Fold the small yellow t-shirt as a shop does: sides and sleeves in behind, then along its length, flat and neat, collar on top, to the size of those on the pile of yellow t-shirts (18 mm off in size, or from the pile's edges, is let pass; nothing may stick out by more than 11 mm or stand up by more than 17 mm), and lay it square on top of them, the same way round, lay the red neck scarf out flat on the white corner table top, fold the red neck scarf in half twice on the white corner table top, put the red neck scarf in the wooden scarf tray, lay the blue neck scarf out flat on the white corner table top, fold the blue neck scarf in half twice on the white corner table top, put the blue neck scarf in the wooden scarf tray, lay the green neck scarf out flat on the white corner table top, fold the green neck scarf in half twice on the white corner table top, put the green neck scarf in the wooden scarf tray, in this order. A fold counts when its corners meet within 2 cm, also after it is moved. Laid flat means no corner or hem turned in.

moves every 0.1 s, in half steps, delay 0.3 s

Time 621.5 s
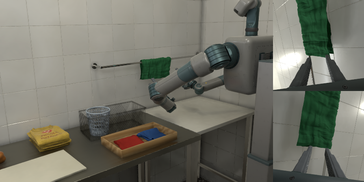C512 R574581804442462572524408470041e693578754 L522593764452443567466582546046e528585652

R498538504513504511500
R500522502
R500510500504502502500
hold
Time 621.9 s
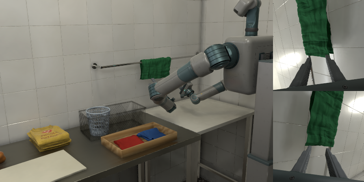C512 R573592805449446567532416457045e682587747 L522593764452443567466582546046e528585652

hold
R502498498
hold
hold
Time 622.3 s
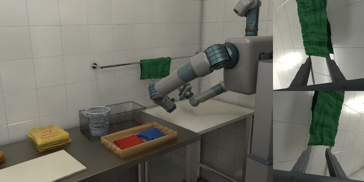C512 R573595805451443566534418454045e677590744 L522593764452443567466582546046e528585652

hold
R500496496
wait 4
R496496502500500500504 L494496504502500500503
R489496509500500500510 L487492513502500500507
R479496518 L474490526
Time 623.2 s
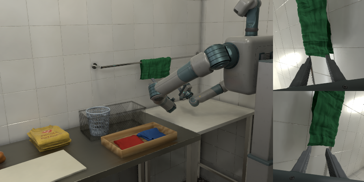C512 R573595805451443566534418454045e677590744 L522593764452443567466582546046e528585652

R472496526500500500506 L465486537500500500505
R464494531 L458486546
R461494535 L456484550
R461494537 L456486552
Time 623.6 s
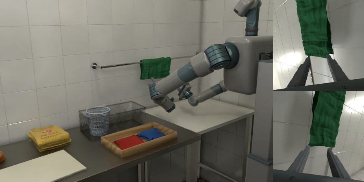C512 R571595807451443566534418454055e675590744 L520592766452442566466582547053e529585653

R465494539 L458490550
R471496535 L464494545
R478498528 L471496537
R487498517 L484496523
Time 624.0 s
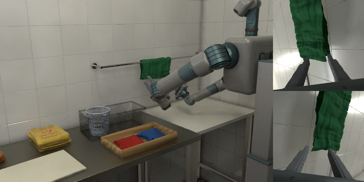C512 R565595813451443566534418454061e666589742 L513590774452442566466582547058e532584658

R497496506
R500492500 L500494502
R504486498 L502488498
R504480498 L502482498
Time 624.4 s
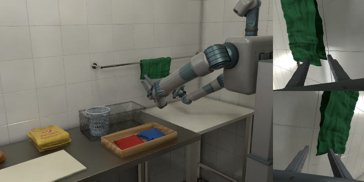C512 R560595818451443566534418454061e657588738 L508590781452442566466582547058e537583664

R502474498500500500497 L500476498500500500497e492484505
R502470498 L500472498
R502470498 L502470498
R502474498 L502474498
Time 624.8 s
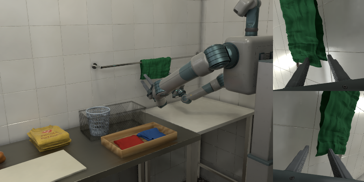C512 R560594818451443566534418454061e657587739 L507589782452443566466582547058e537582664

R502478496 L502478498
R502484496
R502490496500500500492 L502488498500500500491
R502496498 L500496498
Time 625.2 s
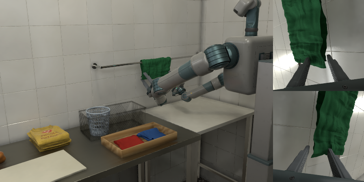C512 R560590819451443566534418454058e660586741 L507585782452443566466582547055e534579664

R500500500500500500491 L500500500500500500491
R498502502 L498502502
R498504502500500500490 L498504502500500500492
R498504502500500500490 L498504502
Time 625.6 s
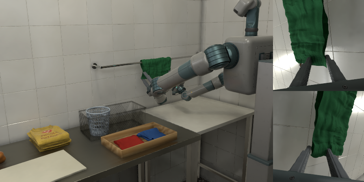C512 R560588819451443566534418454050e661585742 L507583782452443566466582546046e533579663

R498504502500500500490 L498504502500500500495
R498502504500500500490 L498502502
R498502502 L498500502
hold
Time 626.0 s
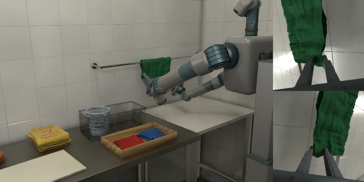C512 R559589819451443566534418454032e659585741 L506584783452443566466582546029e534579664

R500498498
hold
R504496498500500500503
R504496498
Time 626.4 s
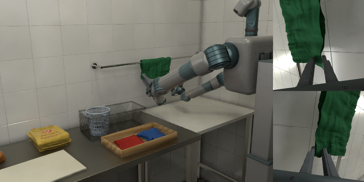C512 R558590820451443566534418454022e657585740 L506585784452443566467582546024e535579665

hold
R502496498500500500497
R502496496
hold
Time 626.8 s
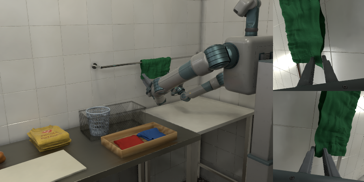C512 R558590821451443566534418454025e656585740 L506585784452443566467582546024e535579665

hold
hold
hold
R504498496500500502503
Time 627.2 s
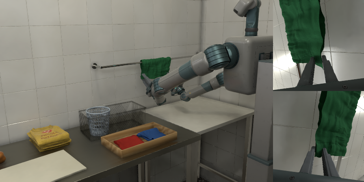C512 R558590821451443566534418454022e656585740 L506585784452443566467582546024e535579665

L504496496
hold
R504496496500500500497
hold
R504496498
hold
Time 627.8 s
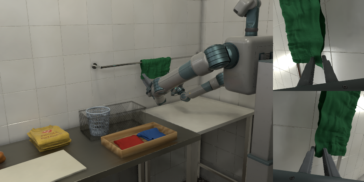C512 R558590821452443566534418454025e656585739 L506585784452443566467582546024e535579665

hold
hold
R502496496502500500503
hold
hold
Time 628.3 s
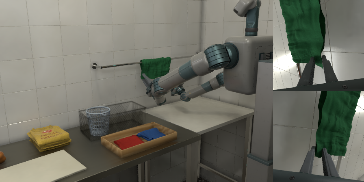C512 R558590821452443566534418454022e656585739 L506585783452443566467582546024e535579665

hold
R504496496500500500503
hold
R504496498500500500497
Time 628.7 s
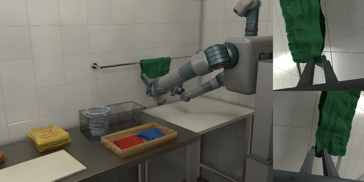C512 R558590821452442566534418453022e655585739 L506585783452443566467582546024e535579665

R504496498
hold
hold
hold
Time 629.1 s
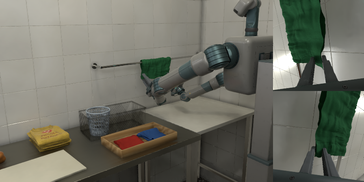C512 R558590821452442566534418453022e655585739 L506585783452443566467582546024e535579665

L502496496
R504496496500500500497 L505496494500500500497
R506496496500500500505 L507496489500500500495
R507496493 L511498485
R507496493500500500497 L511500483500498500496
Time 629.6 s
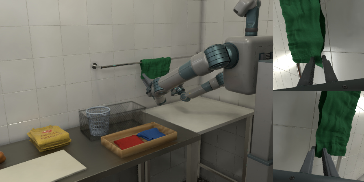C512 R558590821451442566534418453022e655585739 L506585783452443566467582546023e535579665

R507496491 L511500483
R507496491500500500497 L509500485500500502497
R507496491 L507498487
R505496492500500500494 L505496492500500500494
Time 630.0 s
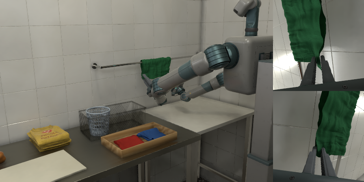C512 R559590820451442566534418454014e656586740 L507585782451443566467582546015e534580663

R503496494500500500494 L504496496500500500494
hold
hold
hold
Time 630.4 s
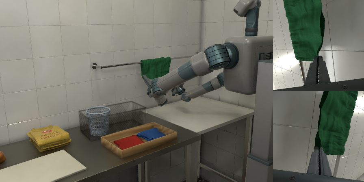C512 R559590819451443566534418454002e658586740 L508585780452443566466582546003e532580662

hold
R507496491498500500500 L505496494
R511492485498500498500e519492512 L511492487498500498500
R520488476496500496500 L516488477496500496500
R525482468496500494500 L522484470494500495500
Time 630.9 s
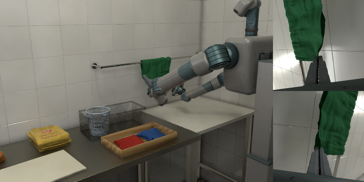C512 R560590820452443566534418454002e658586740 L508585780452443566466582546003e532580662

R529480463494500495500 L523482464494500495500
R531478461494500495500 L527482464494500497500e468486475
R531478461494500497500 L527482464494500497500
R529480461494498497500 L525482466494500497500
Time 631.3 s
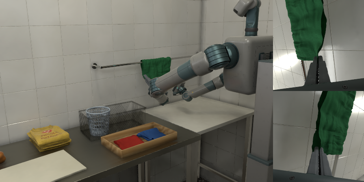C512 R562589817451445567532416455002e665585744 L510584778451445567468584544003e529579659

R527482464494498497500 L523484468494500495500
R525484466496500494500 L521484468
R522486472496500496500 L520486474496500496500
R516488477 L514490479
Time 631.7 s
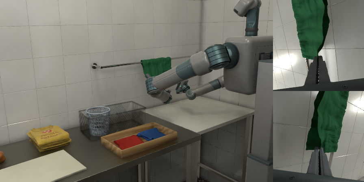C512 R566586812449449569530414459002e676584748 L514582773449449569470586541003e523577654

hold
R505494492 L505496492
R504496498500500500500
hold
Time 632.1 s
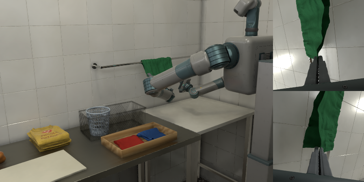C512 R570584806448453571528412462002e683583750 L517580768448453571472588538003e520576650

hold
hold
L502498498
L502498498500500500510
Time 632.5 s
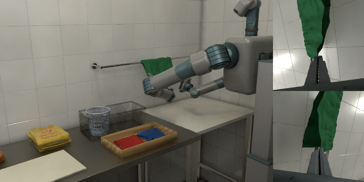C512 R570584806448453571528412462002e684583750 L517580768448453571472588538003e519576650

L504494496
L503490494
hold
hold
L504496496
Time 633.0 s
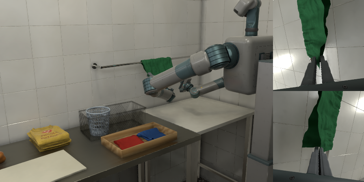C512 R570584806448453571528412462002e684583750 L518580768448453571472588538013e519576650

L506500496
L505502494
L505504494
hold
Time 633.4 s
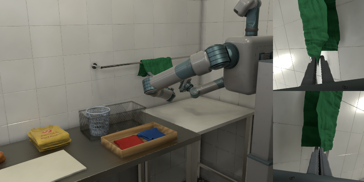C512 R570584806448453571528412462002e684583750 L518579767448453571472588538013e519575649

hold
hold
hold
hold
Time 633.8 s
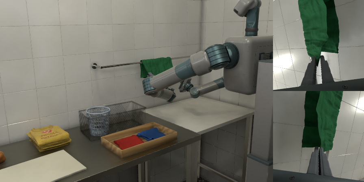C512 R570584806448453571528412462002e684583750 L518580767448453571472588538013e519576649

hold
hold
hold
hold
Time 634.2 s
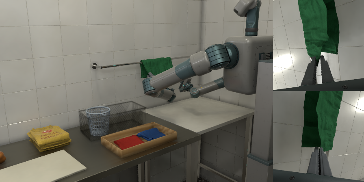C512 R570584806448453571528412462002e684583750 L518580767448453571472588538013e519576649

hold
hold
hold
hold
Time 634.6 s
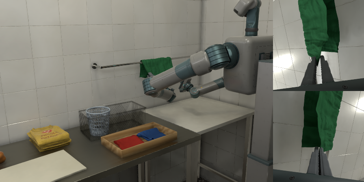C512 R570584806448453571528412462002e684583750 L518580767448453571472588538013e519576649

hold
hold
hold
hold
